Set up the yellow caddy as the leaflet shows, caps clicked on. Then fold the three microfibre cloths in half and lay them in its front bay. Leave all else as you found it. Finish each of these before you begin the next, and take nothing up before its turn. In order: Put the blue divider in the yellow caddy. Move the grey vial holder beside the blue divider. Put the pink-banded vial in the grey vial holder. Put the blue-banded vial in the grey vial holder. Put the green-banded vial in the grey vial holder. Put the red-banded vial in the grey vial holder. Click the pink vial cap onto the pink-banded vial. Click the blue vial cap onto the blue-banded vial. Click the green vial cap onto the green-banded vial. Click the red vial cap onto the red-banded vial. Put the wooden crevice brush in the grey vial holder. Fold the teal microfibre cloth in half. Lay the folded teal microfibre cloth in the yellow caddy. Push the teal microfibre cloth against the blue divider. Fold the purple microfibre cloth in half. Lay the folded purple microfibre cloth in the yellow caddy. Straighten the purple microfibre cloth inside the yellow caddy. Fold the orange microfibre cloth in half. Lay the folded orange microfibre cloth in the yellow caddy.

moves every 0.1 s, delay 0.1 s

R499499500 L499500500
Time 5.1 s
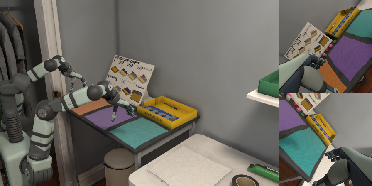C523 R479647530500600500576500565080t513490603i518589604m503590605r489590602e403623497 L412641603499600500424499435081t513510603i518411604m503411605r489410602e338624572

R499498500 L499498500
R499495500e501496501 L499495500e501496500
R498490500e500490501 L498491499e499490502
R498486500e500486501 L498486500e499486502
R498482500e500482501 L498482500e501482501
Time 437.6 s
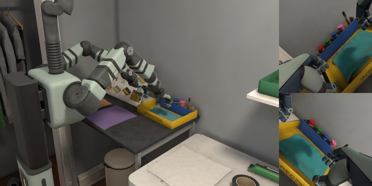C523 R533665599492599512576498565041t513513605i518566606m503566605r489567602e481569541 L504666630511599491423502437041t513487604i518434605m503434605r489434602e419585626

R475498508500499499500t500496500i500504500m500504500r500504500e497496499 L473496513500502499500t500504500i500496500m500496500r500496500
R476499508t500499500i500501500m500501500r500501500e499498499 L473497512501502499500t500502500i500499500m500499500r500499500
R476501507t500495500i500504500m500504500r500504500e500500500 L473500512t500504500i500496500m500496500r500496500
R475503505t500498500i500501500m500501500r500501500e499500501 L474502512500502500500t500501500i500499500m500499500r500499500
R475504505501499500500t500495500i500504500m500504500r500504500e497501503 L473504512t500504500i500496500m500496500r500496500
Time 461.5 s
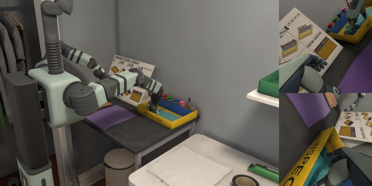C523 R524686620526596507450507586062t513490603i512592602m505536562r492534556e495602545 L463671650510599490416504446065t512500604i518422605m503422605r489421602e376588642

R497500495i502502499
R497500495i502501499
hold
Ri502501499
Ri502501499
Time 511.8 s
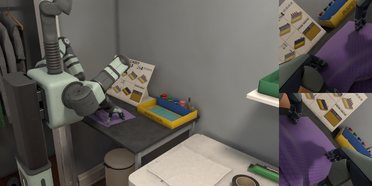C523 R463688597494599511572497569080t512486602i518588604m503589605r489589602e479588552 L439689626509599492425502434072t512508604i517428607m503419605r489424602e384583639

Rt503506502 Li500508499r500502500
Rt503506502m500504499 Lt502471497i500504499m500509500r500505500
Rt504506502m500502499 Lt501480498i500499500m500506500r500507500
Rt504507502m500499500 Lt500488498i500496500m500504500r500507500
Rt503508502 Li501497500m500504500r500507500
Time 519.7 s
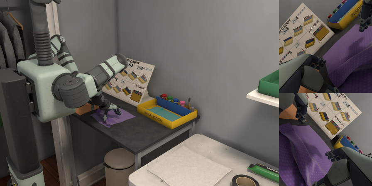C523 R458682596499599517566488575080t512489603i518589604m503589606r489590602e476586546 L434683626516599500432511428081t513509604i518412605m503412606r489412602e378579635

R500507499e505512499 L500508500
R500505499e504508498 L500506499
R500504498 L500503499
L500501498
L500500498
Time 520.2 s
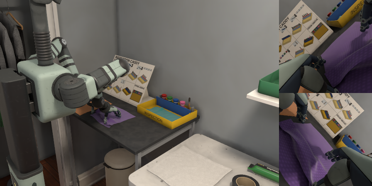C523 R458685597499599517566488575080t512489603i518589604m503589606r489590602e478591545 L434686627517599500432512428081t513511603i518412605m503410606r489410602e379582636

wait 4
R499500499
L500500499
R500501499
R500501499 L500501499
hold
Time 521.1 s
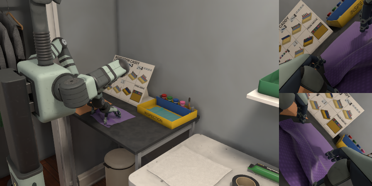C523 R458686597499599517566488574080t512489603i518589604m503589606r489590602e477591546 L435687627517599500432512428081t513511603i518412605m503410606r489410602e380583636

R499500499
R499501499 L499500498
R499501498
R498500497 L498501497
R497500496 L496501496
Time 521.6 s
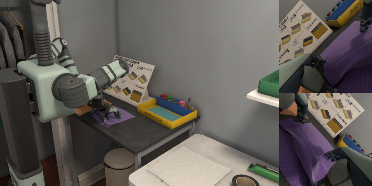C523 R458686597499599517566488574080t512489603i518589604m503589606r489590602e477592546 L434687627517599500432512428081t513511603i518412605m503410606r489410602e380583636

R496500496 L496501495
R496501496 L496500495
R496501496 L496500494
R497501495t501500500 L496501494
R496501495 L496501495
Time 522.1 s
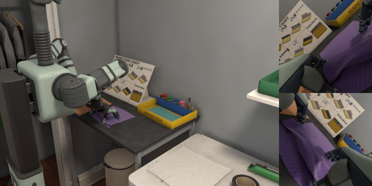C523 R456687595499599517566488574080t512491604i518589604m503589606r489590602e476593546 L433688625517599500432512428081t512509604i518412605m503410606r489410602e379584636

R496501495 L495501495
R495501495t501496499 L495501495t501505499
R495501495 L494501494
R495501495t501494498 L494501494t500507498
R495501495t501494498 L495501495t500506498
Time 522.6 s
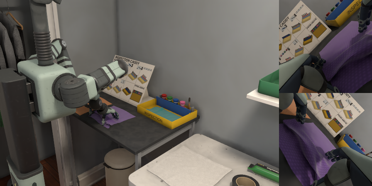C523 R455687594498599517566489574080t513492604i518589604m503589606r489590602e476593547 L430688623517599500432511427081t513508604i518412605m503410606r489410602e378585636

R496501495t501494498 L496501495t499506498
R496500495 L496501494t499506498
R496501495 L495501494
R496501495t500497499 L495501495
R495501495t500498499 L495501495
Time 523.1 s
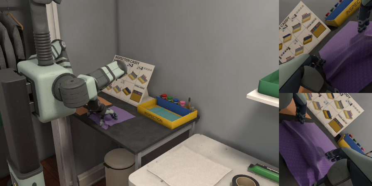C523 R453687592499599517566488574080t513488603i518589604m503589606r489590602e474594548 L428688621517599500432511427081t513511603i518412605m503410606r489410602e377586637

R495501495t499498499 L495501495
R496501495 L495501495
R496501496 L496501495
Rt500495498
hold
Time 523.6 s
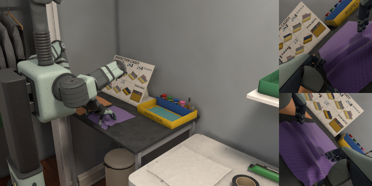C523 R451687591498599517566489574080t512491603i518589604m503589606r489590602e473594548 L427688619517599500432511427081t513511603i518412605m503410606r489410602e376587637

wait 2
Rt501497499
Rt502498500 Lt499503499
Rt502499500
Rt503500500
R499501498t502500499 Lt499503498
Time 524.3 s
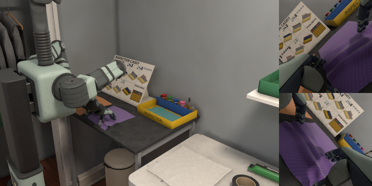C523 R451687591498599516566489574080t513490603i518589604m503589606r489590602e473594548 L427688619517599500432511427081t513511603i518412605m503410606r489410602e376587637

R498501497 L498501497
R497500496t503500499 L496500496
R496500496t504500500 L496500496
R496501497t504500500 L496501496
R497500497t502501500 L496500496t499501500
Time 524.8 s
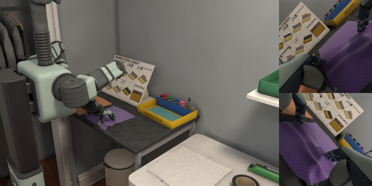C523 R450687590498599516566489574080t516490602i518589604m503589606r489590602e473594549 L425688618517599500432512427081t512513602i518412605m503410606r489410602e375588637

R497499496t499500501 L496500496
R497500496t498499501 L497501495t499501500
R497500497t497499501 L496501495
Rt498498500 Lt500503499
hold
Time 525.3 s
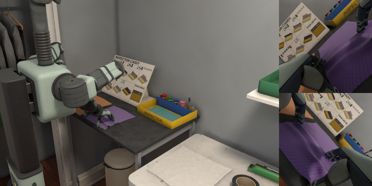C523 R449687589498599517566488574080t516492604i518589604m503589606r489590602e471595550 L424687617517599500432511427081t512507604i518412605m503410606r489410602e374590638

Rt496497499 Lt501506498
Lt501507498
Rt495496498 Lt501508497
R500498498 L500499499
R501494499 L501496499t501508497
R502489500 L503491500t500506498
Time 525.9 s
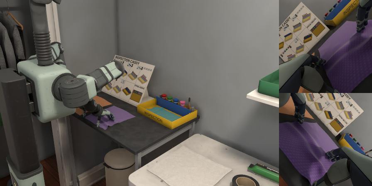C523 R449687589498599516566489574080t512488602i518589604m503589606r489590602e471595550 L423687617516599500432511427081t513512602i518412605m503410606r489410602e374590638

R503487500t501502501i500499500m500499499r500499500 L504487501t500498501i500501500m500501500r501501500
R506488502t502503501 L506488502500501500500t500495502i500501500
R509490505500501501500t501505502i500499501m500499500r500498500 L508491505499502501500t500492503i500501501m500502500r500503500
R513494507499502502500t501504501i500497501r500497500 L512495508499502502500m500501500
R517498508498502502500t500504501i500496501m500497500r500499500 L514498510499502502500t500486503i500506501m500505500r500504500
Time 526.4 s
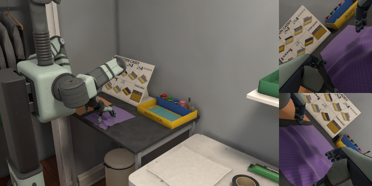C523 R452681591498599516567489574080t512491604i518588605m503588605r489588602e474590548 L427682619516599499430510429081t513510603i518415606m503412606r490412602e377580636

R517500508498502502500t500505501i500498500m500498500r500497500 L515499510498503502500t500498501i500501500m500502500
R517499508498503502500t500512502i500497500m500496500r500495500 L515498509498503503500t500498500i500503500m500504500r500504500
R516499508498503502500t500502500i500502499r500497500 L515498509498503503500t500499500i500499500m500501500r500503500
R516499508498503502500t500502499i500502498m500495500r500496500 L515499509498503502500t500489502i500505501m500503500r500505500
R516501508498502502500i500504498m500495500r500497500 L514502508498502502500t499500500i500500499m500501500r500502500
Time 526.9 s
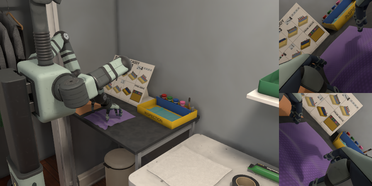C523 R461681596495599512570495571069t513500605i517579607m503584605r489583602e480588543 L435682625511599494426504433074t513503605i518418606m504416606r490417602e385573632

R515503508498502502500r500496500 L513504507499502501500t500499499i500502499m500504500r500503500
R511506505r500498500 L510507505t500502498i500501499m500504500
R507508503m500499500 L506508503t500500499m500504500
R504508502t500506501i500505499m500498500 L504507502500500500500t500494501i500506501
R503506500t500513501i500501500m500496500 L502505500t499500500i500501500
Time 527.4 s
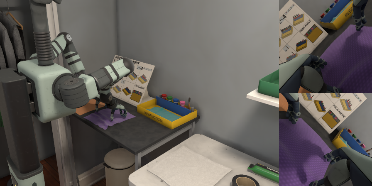C523 R467684600493599510572498569067t513500604i517579607m503579605r489580602e483589541 L441686628510599492425502434066t513500605i518421605m504421605r490421602e389574631

Rt500499500i500504498m500499500 L501503499t500501500i500499500
Rt500496500i500501499m500501500
hold
Ri500502499
Ri500503498
hold
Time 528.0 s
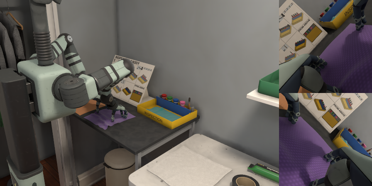C523 R468685600493599510572498569066t512500605i517579607m503579605r489580602e483590541 L441687628510599492425502434066t513500605i518421606m504421606r490421602e390576631

Rt500505500i500504499m500498500
Rt501516500i500498500m500495500
R500500499t501527498i500491501m500492500
R500502499t501524497i500489501 L500501499
R499504499t499486499i501507497m500505500 L500503499
R499504499t499477501i501510497m500507500 L500503499
R500504498i501511497 L500503499
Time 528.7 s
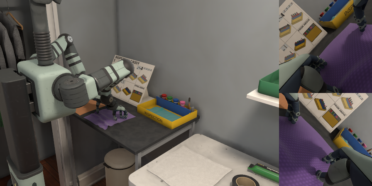C523 R468686600493599510572498569036t513523604i517569609m503572605r489580602e483591542 L441688628510599492425502434066t513500605i518421606m504421606r490421602e391577631

R500502498i500503499
Lt500499500r500502500
Rt500497499 Lt500495500i500503500m500501500r500505500
Lt500490501i500505501m500503500
Rt501500500i500501500m500499500r500498500 Lt500490501r500504500
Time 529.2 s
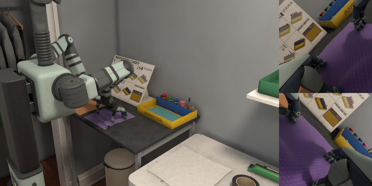C523 R468687600493599510572498569065t512501605i518579606m503578605r489580602e483592542 L441688628510599492425502434065t513499605i518423606m504421605r490424602e391577632

R500501499t500506501i500497500m500497500r500495500 L500501499t500492500i500503500
R500502499t500507501r500494500 Lt500496500i500500499
R499503499t500505500i500498500 L500502500t500497500i500498499m500501500
Rt500504500 Li500499500m500502500r500503500
Rt500503500i500501500r500499500 L500502499t500498500
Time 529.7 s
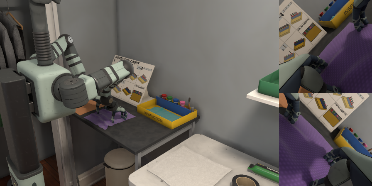C523 R468687600493599510572498569063t512501604i518576606m503578605r489574602e483592542 L441688628510599492425502434060t513497605i518425606m504423605r490427602e391577632

Rt500505500i500499500r500499500
R500502499t501510500i500497500m500495500 L500502500t500499500i500499500m500501500r500499501
R501502500t501515500i500494500m500494500r500499500 L501502500r500495500
Rt501523499i500490500m500491500r500498500 L501502500t500494500i500501500m500502500r500499500
R502502500t501525498i500489500m500490500r500497500 L501502500t501485500i500507500m500504500r500502500
Rt501520498i500492499m500490500r500495500 L501502500t502473498i500513500m500507500
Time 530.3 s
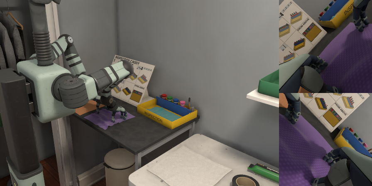C523 R468687600493599510572498569048t513510605i518569606m503574605r490572602e483592542 L442689629510599492425502434061t512498604i518426606m503425605r490427602e391578631

R503502501t501511498m500492500r500495500 L502502501t502463494i499518498m500511499r500503500
Rt500498500i500501499m500496500r500498500 L502502501t502465492i499516497m500513498r500504500
R501502499t499491501i500502500m500497500r500498500 L502502501t501478493i500510497m500510498r500505500
Rt499485502i500506501m500502501r500503500 Lt500500499i501500500m500505500r500502500
R500501498t499489501i500502500m500499501r500499500 L499500498t499515505i501494502r500504500
